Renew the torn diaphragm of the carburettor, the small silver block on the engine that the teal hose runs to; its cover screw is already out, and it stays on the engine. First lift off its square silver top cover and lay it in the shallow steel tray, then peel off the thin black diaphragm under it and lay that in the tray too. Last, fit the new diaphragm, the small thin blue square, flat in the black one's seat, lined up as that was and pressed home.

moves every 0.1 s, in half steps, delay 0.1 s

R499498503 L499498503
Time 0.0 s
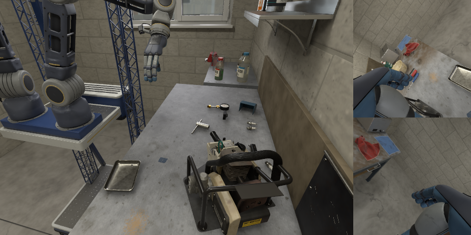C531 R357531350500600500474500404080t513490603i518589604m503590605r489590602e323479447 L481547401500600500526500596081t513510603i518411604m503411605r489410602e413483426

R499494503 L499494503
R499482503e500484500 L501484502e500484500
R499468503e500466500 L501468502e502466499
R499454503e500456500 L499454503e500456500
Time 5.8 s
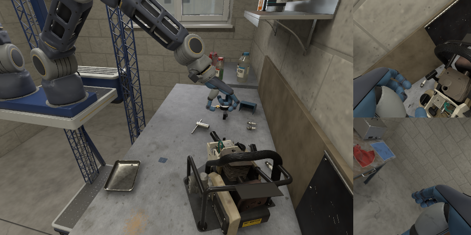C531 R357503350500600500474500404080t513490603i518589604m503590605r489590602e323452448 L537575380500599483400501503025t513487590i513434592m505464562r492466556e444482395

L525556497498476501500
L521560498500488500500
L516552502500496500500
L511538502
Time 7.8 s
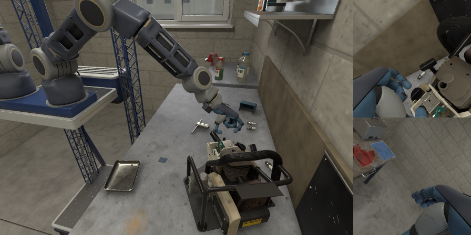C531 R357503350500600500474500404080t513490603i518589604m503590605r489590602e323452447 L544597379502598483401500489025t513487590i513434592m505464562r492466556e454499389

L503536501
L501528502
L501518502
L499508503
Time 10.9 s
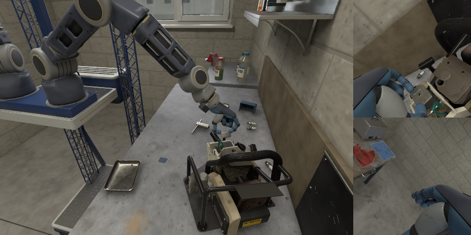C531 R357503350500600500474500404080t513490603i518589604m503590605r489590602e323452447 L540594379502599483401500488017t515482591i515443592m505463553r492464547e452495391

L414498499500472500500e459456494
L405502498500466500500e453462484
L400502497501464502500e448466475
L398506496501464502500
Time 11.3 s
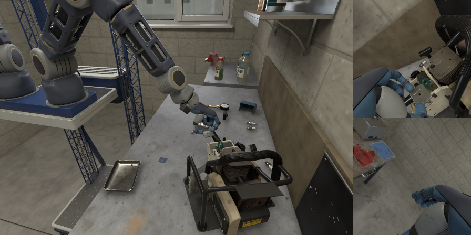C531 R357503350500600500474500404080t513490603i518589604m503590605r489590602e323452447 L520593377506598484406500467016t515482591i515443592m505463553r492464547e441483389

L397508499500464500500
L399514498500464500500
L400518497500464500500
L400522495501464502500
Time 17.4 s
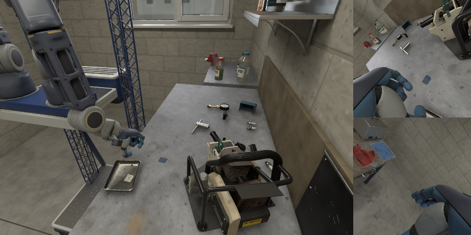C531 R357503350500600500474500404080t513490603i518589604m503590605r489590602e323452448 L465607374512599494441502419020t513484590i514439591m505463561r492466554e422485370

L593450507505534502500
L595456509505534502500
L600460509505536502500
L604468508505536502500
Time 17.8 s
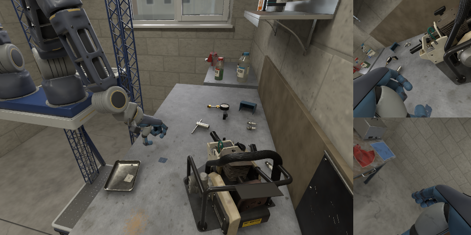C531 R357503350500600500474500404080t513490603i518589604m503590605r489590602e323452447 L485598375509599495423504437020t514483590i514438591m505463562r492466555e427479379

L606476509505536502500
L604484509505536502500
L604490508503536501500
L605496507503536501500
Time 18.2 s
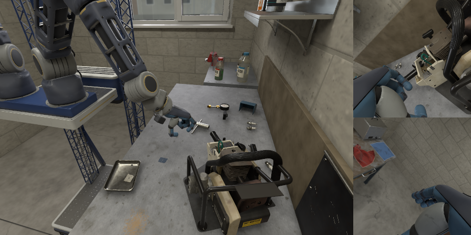C531 R357503350500600500474500404080t513490603i518589604m503590605r489590602e323452447 L507592377506600497409504460020t514483590i514438591m505463562r492466555e436481386

L606498509505536502500
L602498508505532502500
L595500507503526501500
L579504506500518500500
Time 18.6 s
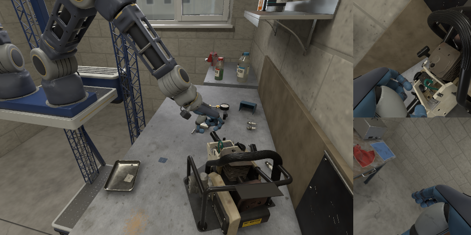C531 R357503350500600500474500404080t513490603i518589604m503590605r489590602e323452447 L529592378503600500401503485020t514483590i514438591m505463562r492466555e449487394

L560508507
L537514503
L520520501
L510514503
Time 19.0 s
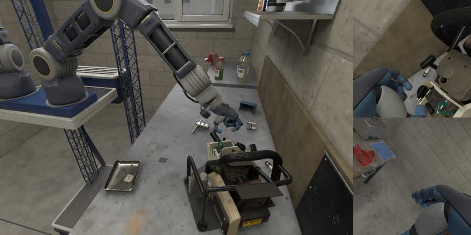C531 R357503350500600500474500404080t513490603i518589604m503590605r489590602e323452448 L543595379503600500400503492020t514483590i514438591m505463562r492466555e459495403

L503504503500502500500
hold
hold
hold
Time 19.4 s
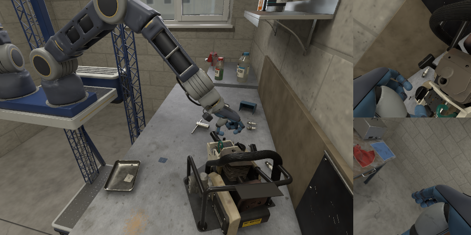C531 R357503350500600500474500404080t513490603i518589604m503590605r489590602e323452447 L544597379503600500400503493020t514483590i514438591m505463562r492466555e460497403

hold
L496496501
hold
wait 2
L499512503500498500500
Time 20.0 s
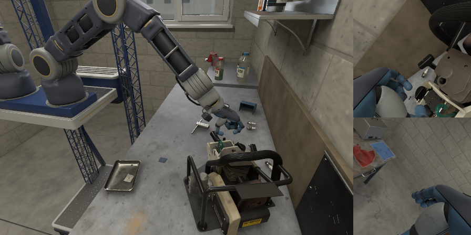C531 R357503350500600500474500404080t513490603i518589604m503590605r489590602e323452447 L544596379503600500400503493020t514483590i514438591m505463562r492466555e460497403

L499528503
L498536501
L498536501501498497500
L499528503
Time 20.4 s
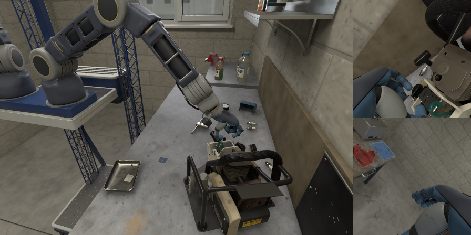C531 R357503350500600500474500404080t513490603i518589604m503590605r489590602e323452448 L544602379503600500400503492020t514483590i514438591m505463562r492466555e461502398

L498520501500500500500
L501510502
hold
hold
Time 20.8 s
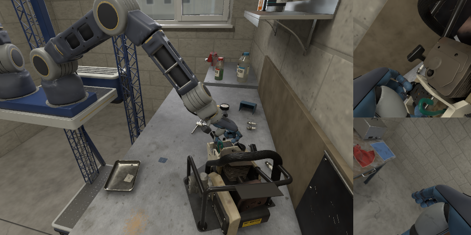C531 R357503350500600500474500404080t513490603i518589604m503590605r489590602e323452447 L544606379503600501400504492020t514484590i514438591m505463562r492466555e461504397

hold
L499502503t499500500
L499506503t500495500i500504500
L498504501
Li501504501
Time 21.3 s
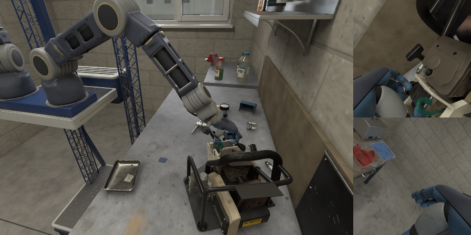C531 R357503350500600500474500404080t513490603i518589604m503590605r489590602e323452447 L544607379504600501400504492019t513483590i514439591m505463562r492466555e461504396

Lt501499500i500500501
Lt500500499i500502499
Lt500498499i500504499m500500497r500500498
hold
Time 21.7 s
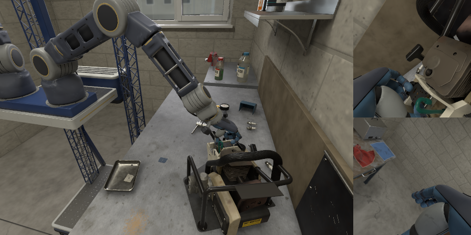C531 R357503350500600500474500404080t513490603i518589604m503590605r489590602e323452447 L544607379504600501400504492016t514480591i514440591m505463562r492466555e461504396

L496504501r500500497
L494506502m500500497
L492510501r500500498
L492512501m500500497r500500498
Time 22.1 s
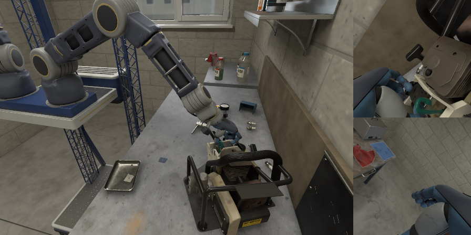C531 R357503350500600500474500404080t513490603i518589604m503590605r489590602e323452447 L544607379504600501400504492016t514480590i514440591m505463559r492466552e461504395

L492514501
Lr500499498
hold
hold
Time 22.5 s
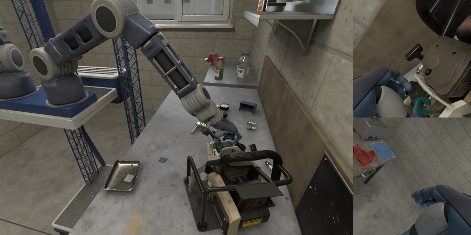C531 R357503350500600500474500404080t513490603i518589604m503590605r489590602e323452447 L544608379505600500400505492016t514480590i514440590m505463556r492465549e460505394

Lt501495499i501507500
L489512500t501492498i501510498m500500499r500499499
L489514500m500499498
Lr500499498
Lm500499498
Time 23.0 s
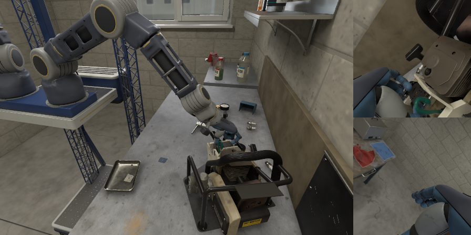C531 R357503350500600500474500404080t513490603i518589604m503590605r489590602e323452447 L544608379505600500400505492016t514479590i514439590m505462554r492464548e460505394

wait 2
L492512501
L494508500
L494506502
L496504501
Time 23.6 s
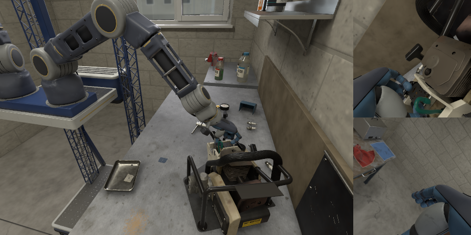C531 R357503350500600500474500404080t513490603i518589604m503590605r489590602e323452447 L544608379504600500400504492016t514479590i514439590m505462553r492464547e460505394

L496500501t501494498i502510499
L499498503
L499496503i501509498
L498494501
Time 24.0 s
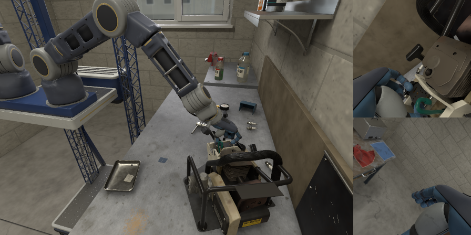C531 R357503350500600500474500404080t513490603i518589604m503590605r489590602e323452447 L544607379504600501400504492016t514480591i515440592m505462553r492464547e461504396

L499490503
L501484504t500497499i501504499
L499472503m500501502r500501501
L497460503
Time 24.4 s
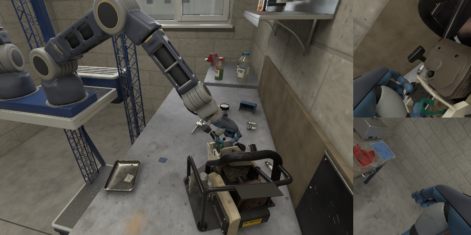C531 R357503350500600500474500404080t513490603i518589604m503590605r489590602e323452447 L544605379504600501400504492015t514480591i514442592m505462553r492464547e461503397

L491450504t500496499i500505499m500501503r500501502
L480450503
L464460501498496501500
L447476501498490501500
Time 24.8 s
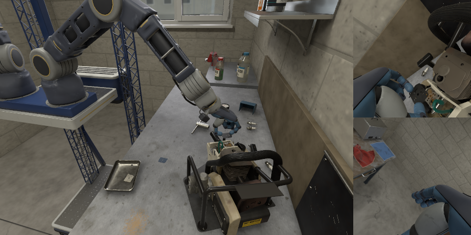C531 R357503350500600500474500404080t513490603i518589604m503590605r489590602e323452447 L541595379504600500400504491015t514480591i514442592m505463556r492465549e458496401

L427488500500482500500
L413496501501474502500
L402498501501466502500
L396500501501462502500e441470458
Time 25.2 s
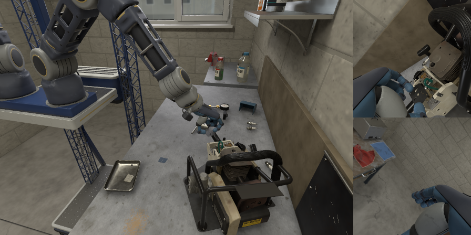C531 R357503350500600500474500404080t513490603i518589604m503590605r489590602e323452447 L525593378503600500403503476015t514480591i514442592m505463556r492465549e448487394

L393504500499462503500e445474461
L393510500499464503500e452480469
L393514500501464502500e460486473
L393518500501462502500
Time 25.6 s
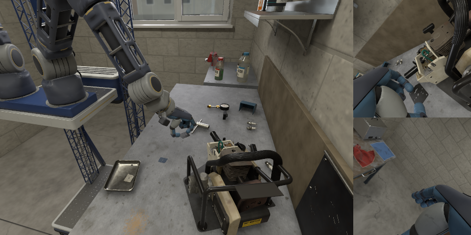C531 R357503350500600500474500404080t513490603i518589604m503590605r489590602e323452447 L499595378502600500415502448015t514480591i514442592m505463556r492465549e434481384

L397522501501462502500
L397530501501462502500
L399536500499464503500
L402538501499464503500
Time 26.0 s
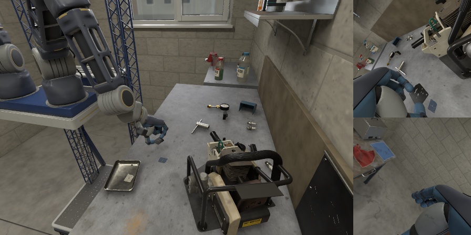C531 R357503350500600500474500404080t513490603i518589604m503590605r489590602e323452447 L480601377501600501430501428015t514480591i514442592m505463556r492465549e429481379

L402540501499462503500
L404544500501464502500
L408546499501466502500
L412544499499468503500
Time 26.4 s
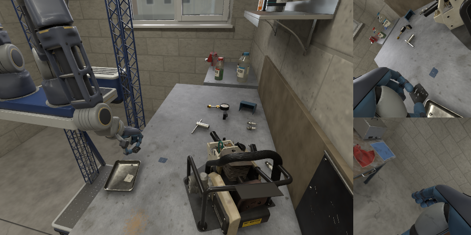C531 R357503350500600500474500404080t513490603i518589604m503590605r489590602e323452447 L456611376500600500455500411015t514480591i514442592m505463556r492465549e425487370

L422538502499478503500
L434532502499488503500
L449524502
L464516501500498500500
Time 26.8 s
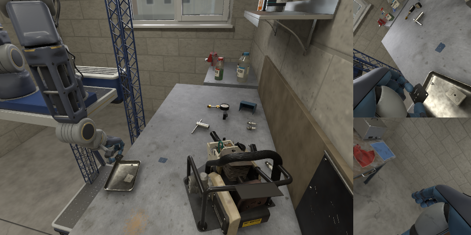C531 R357503350500600500474500404080t513490603i518589604m503590605r489590602e323452448 L443618376499600500465499406015t514480591i514442592m505463556r492465549e423491365

L481508501
hold
hold
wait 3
L503498503
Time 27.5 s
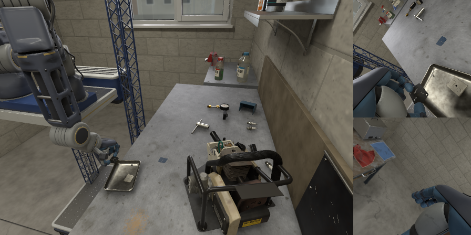C531 R357503350500600500474500404080t513490603i518589604m503590605r489590602e323452448 L439620376499600500466499406015t514480591i514442592m505463556r492465549e421493362

hold
L501498502
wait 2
L502512506
L504528509
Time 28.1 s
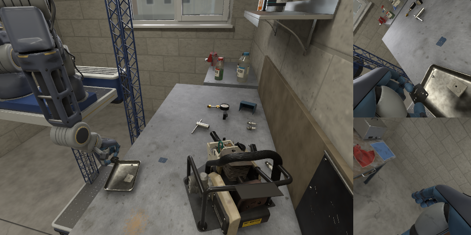C531 R357503350500600500474500404080t513490603i518589604m503590605r489590602e323452448 L440620376499600500466499406015t514480591i514442592m505463556r492465549e421493362

L505542513
L508550514499500498500
L508554514
L507554512
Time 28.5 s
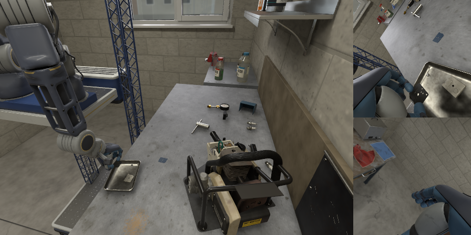C531 R357503350500600500474500404080t513490603i518589604m503590605r489590602e323452448 L441630378500600500466500406015t514480591i514442592m505463556r492465549e423504356

L505550509
L502542506
L500530504
L499520503t500497499i501504498r500500501e488524485
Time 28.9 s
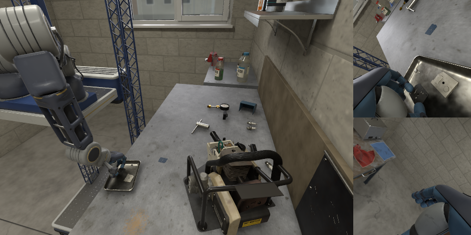C531 R357503350500600500474500404080t513490603i518589604m503590605r489590602e323452448 L442640380500600500466500406015t514480591i514442592m505463556r492465549e424513352

L501510502t500499500i500501500e490514491
Lt500501500i500499501r500500499e497506497
Lt499503500i499497501r500500499
hold
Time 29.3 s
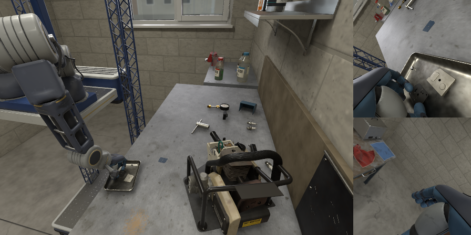C531 R357503350500600500474500404080t513490603i518589604m503590605r489590602e323452448 L442642380500600500466500406015t514480591i514442591m505463556r492465550e422515351

Lt500502500
Lt500506500i499491501m500500501r500500501
Lt498508500i498489501m500500503r500501503
Lt498508500i499488501m500500504r500501504
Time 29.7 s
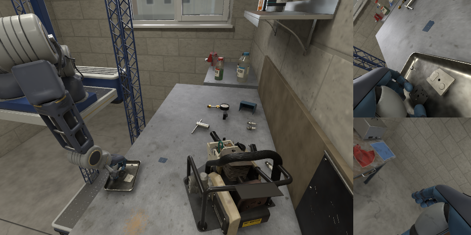C531 R357503350500600500474500404080t513490603i518589604m503590605r489590602e323452447 L442642379500600500466500406019t513483590i514441591m505463557r492465549e422515351

L499502503500500500500t500506500i499491501m500500504r500501504
Lm500500503r500500503
Lt501502500m500500502r500500503
Lt501498500i500504500r500500501
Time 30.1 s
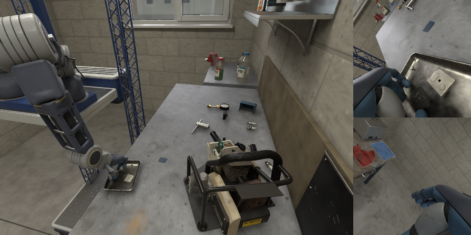C531 R357503350500600500474500404080t513490603i518589604m503590605r489590602e323452447 L442642380500600500466500406031t512490591i513430591m505463562r492466555e422515351

Lt501494499i501508499m500500498r500500498
Lt501492499i501510499
L499500503
L499486503t501498500i500501500
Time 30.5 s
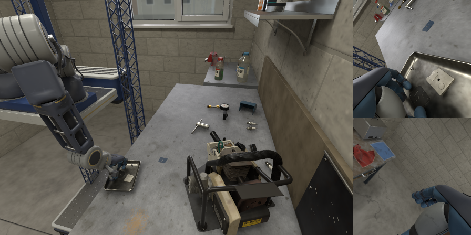C531 R357503350500600500474500404080t513490603i518589604m503590605r489590602e323452447 L442642379500600500466500406021t513484590i514438590m505463560r492466553e422515351

L501470502t500505501i499495501m500500501r500500502
L501456504t500508501i499492501m500500502
L501448504500502500500t499507501i499493501r500500502
L504448505500510500500
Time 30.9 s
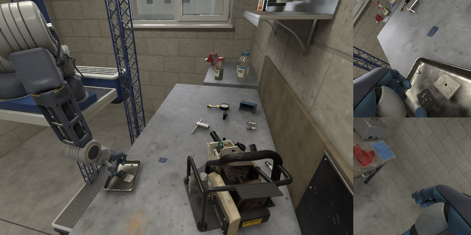C531 R357503350500600500474500404080t513490603i518589604m503590605r489590602e323452448 L442634380500600500465500406029t513489591i513432591m505463562r492466555e422506355

L509452507497518499500t500497500i500504500m500500501
L516462509497526497500t500497500i500502500
L521470511497532497500t501495499i501504499m500500498r500500499
L524476512495536498500t500498500i500501500m500500501r500500501
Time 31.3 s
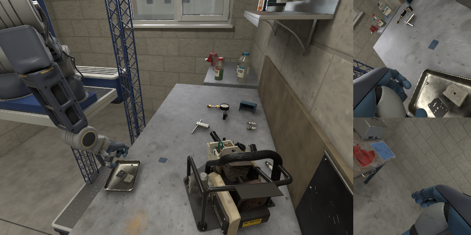C531 R357503350500600500474500404080t513490603i518589604m503590605r489590602e323452448 L445626381501600498451499413027t513488591i513434591m505463562r492466555e417500356

L525482514495534498500t500498499i500503499m500500499r500500499
L522490513497528499500t500499500i500501501m500500501r500500501e435522469
L518492513499520498500i500502500r500499500e445526474
L516492513499516498500t501501500i500500501r500500501e475516486
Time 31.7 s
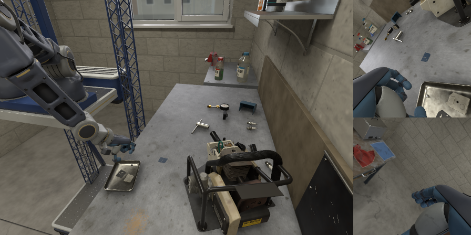C531 R357503350500600500474500404080t513490603i518589604m503590605r489590602e323452448 L451623383501600495432497427023t513485590i513436591m505463562r492466555e402502350

L515496511499518498500t500501500e509502501
L520500514497524499500e562484523
L527500515496532500500e597476542
L533498513493536498500e602478549
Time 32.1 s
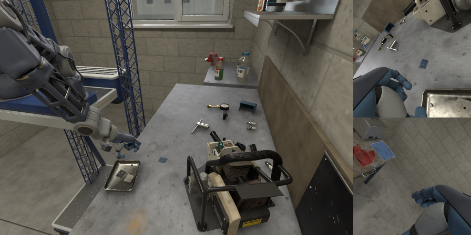C531 R357503350500600500474500404080t513490603i518589604m503590605r489590602e323452448 L454622386501600494422497437024t513486590i513436592m505463562r492466556e407501352

L532498516495536498500e590488545
L532498516495536498500e578496543
L532500518496538500500
L532500518496538500500
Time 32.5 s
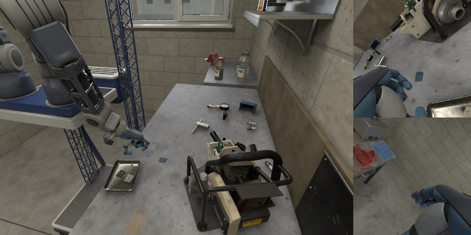C531 R356503350500600500474500404080t513490603i518589604m503590605r489590602e323452448 L461622388501600490408497461024t513486590i513436592m505463562r492466556e426498361

L532498518495536498500
L531498518495536498500
L531498518495536498500
L532500518495536498500
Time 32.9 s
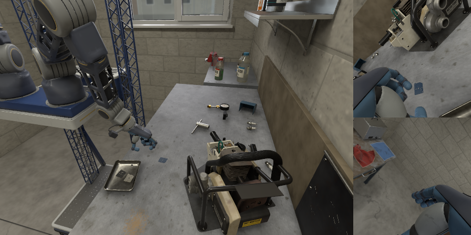C531 R357503350500600500474500404080t513490603i518589604m503590605r489590602e323452447 L468623392499599488401497487024t513486590i513436592m505463562r492466556e439499370

L532500518496536500500
L533502519496536500500
L532504518495536498500
L532508518495534498500
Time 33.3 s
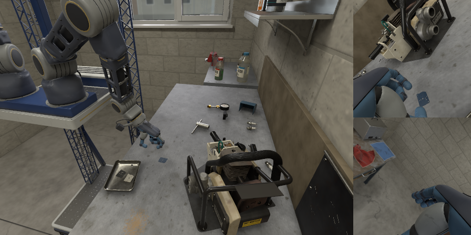C531 R357503350500600500474500404080t513490603i518589604m503590605r489590602e323452447 L475623395496599485401498514024t513486590i513436592m505463562r492466556e450500381

L532510518495532498500
L530516516497524499500
L525524514500514500500
L517528511
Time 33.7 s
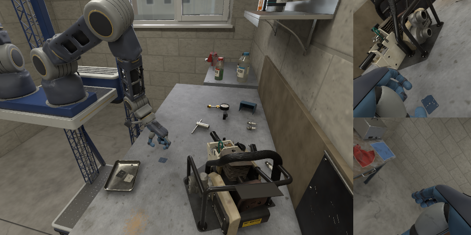C531 R357503350500600500474500404080t513490603i518589604m503590605r489590602e323452447 L481626398494599484406500534024t513486590i513436592m505463562r492466556e458504389

L509528507
L504518505
hold
hold
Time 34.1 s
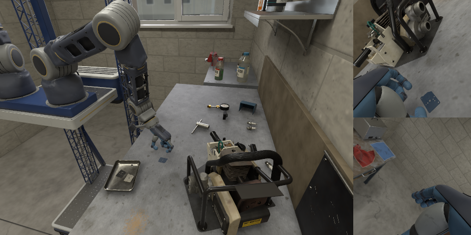C531 R357503350500600500474500404080t513490603i518589604m503590605r489590602e323452447 L483631399494599484406500535024t513486590i513436592m505463562r492466556e461510390

L500514500497500499500
L502528499
L503538501
L504540500
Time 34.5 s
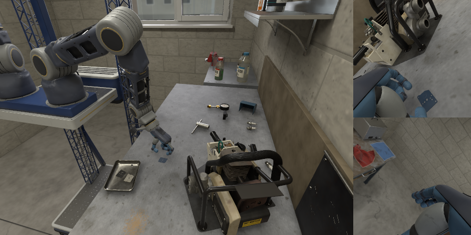C531 R357503350500600500474500404080t513490603i518589604m503590605r489590602e323452447 L484635399494598483406500535024t513486590i513436592m505463562r492466556e462514390

L503534501
L501522502
L499514503
L501510502
